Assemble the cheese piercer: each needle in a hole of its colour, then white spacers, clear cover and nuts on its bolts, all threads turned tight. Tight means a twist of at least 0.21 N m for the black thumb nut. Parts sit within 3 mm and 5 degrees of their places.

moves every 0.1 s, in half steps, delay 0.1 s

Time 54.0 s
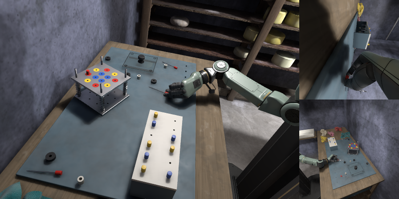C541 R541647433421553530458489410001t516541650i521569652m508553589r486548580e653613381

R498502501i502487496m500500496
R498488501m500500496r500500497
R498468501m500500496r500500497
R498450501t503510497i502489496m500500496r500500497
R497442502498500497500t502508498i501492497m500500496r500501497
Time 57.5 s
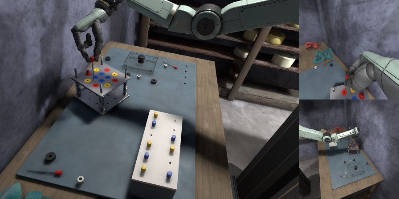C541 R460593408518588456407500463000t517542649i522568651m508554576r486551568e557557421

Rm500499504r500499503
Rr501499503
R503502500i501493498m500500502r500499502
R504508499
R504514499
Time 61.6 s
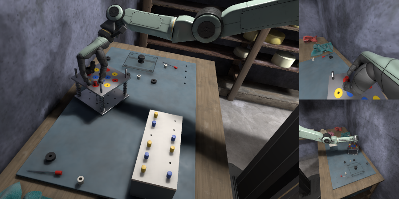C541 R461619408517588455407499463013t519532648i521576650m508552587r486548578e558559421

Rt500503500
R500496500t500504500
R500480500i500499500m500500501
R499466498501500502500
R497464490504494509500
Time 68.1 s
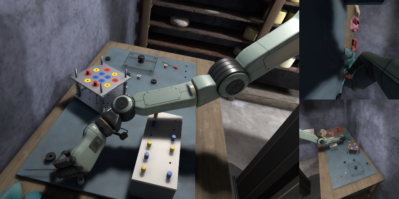C541 R448642329416554490504487401000t518541649i522568651m508553582r486548573e572583379

R497458522484508482500m500500499r500501499
R496456531479510478500m500500501r500501501
R496452535478510477500
R500452543479512476500
R502450546481514474500
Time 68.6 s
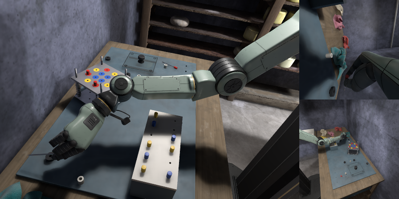C541 R448630337427567486492471405001t518541649i522568651m508553581r486550572e573585384

R504452552482514473500t501507498
R506454555482514473500
R510454560482516473500t501508498i501493498
R514454565482518473500t501508498i501492497m500500499r500500499
R517456565484520472500t501509498i501491497m500501498r500500498
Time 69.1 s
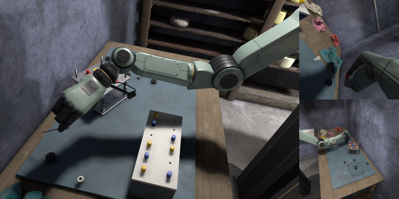C541 R451618352444581482470460414000t518541649i522568651m508553581r486550572e574586390

R518458567484522472500t501510497i501491497m500501497r500501497
R519460568484522472500t502511497i502490497m500501497r500501497
R521462567484522472500m500500497
R522462569485524474500r500501498
R523464568486524475500
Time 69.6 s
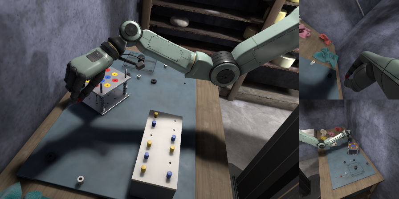C541 R457607371463590479442460429000t517541649i522567651m508554577r486551569e575587398

R524468565486526475500
R525468564488526477500
R525470564486526478500
R526472561486528478500
R525476559487530480500
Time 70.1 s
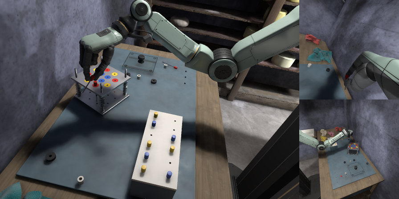C541 R464598389477594474418467453000t517541649i522567651m508554576r486552567e577588405

R525478556487530480500
R525480554487528480500
R524480555487530482500
R524484552488530484500
R523488548488530484500
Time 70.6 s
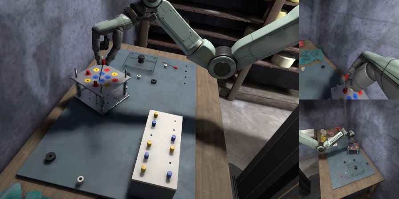C541 R471592405486593467404479483000t517541649i522567651m508554576r486552567e579588411

R521490544486532485500
R520494540486532485500t502510497i501491497
R519500536486532485500i501490497
R517504532488534487500
R514510525488530491500
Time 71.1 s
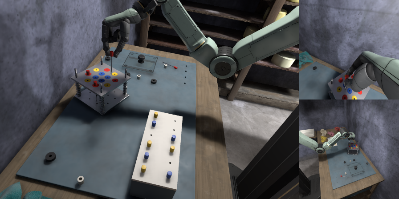C541 R477590416487590458401493515000t517541649i522567651m508554576r486552567e582590414

R509516516490524493500t502509498i501492497
R506516508494516495500t502506499i501494498r500499501
Ri501495499m500500502r500499503
Rm500499504r500499503
R500500500502500499500t501506498i500495498r500499503
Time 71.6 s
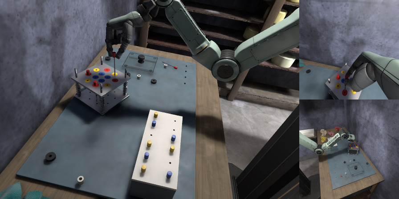C541 R479593419484588455405499531001t518541649i522568651m508553577r486551569e585592414

Rm500500503
hold
hold
R497508500
R494516499
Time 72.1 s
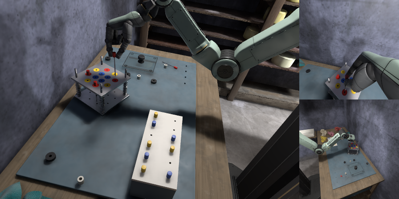C541 R479593419485588455405499531001t518541649i522568651m508553581r486550572e585592414

R497520500
R500520500
R500514500
R500506500
R500504500
